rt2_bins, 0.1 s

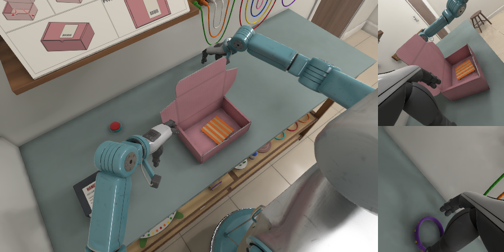R 719 -229 840, 2 0 -100, 98 18 2, 92, tips 15 -7 124, 21 101 126, 4 100 125. L 458 170 944, 7 -15 -99, -42 89 -17, 96, tips 15 13 123, 21 -105 124, 4 -106 125. Base. Camera 175 276 1547, 43 -29 -86, -58 -81 -2

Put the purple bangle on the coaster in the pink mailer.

0 128 128 123 128 128 128 9 128 128 128 128 128 128 128 128 128 128 128 128 128 128 128 0 128 128 128 128 128 128 128 128 128 128 128 128
